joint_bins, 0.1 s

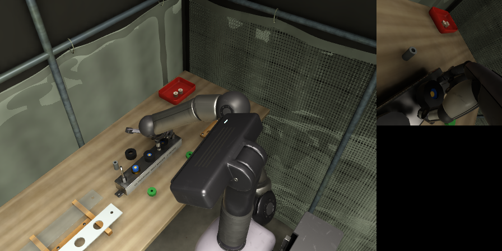R joints 154 18 15 105 -68 -67 118, 491 -242 64, 0 0 -100, 26 -96 0, 36, tips 12 6 104, 13 72 105, 5 37 58, -9 35 51. Torso joints 647. Base. Camera -101 347 977, 44 -55 -71, -79 -62 -1

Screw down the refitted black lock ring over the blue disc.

137 144 123 138 111 148 97 113 128 128 128 128 128 128 128 128 128 128 128 128 128 128 128 128
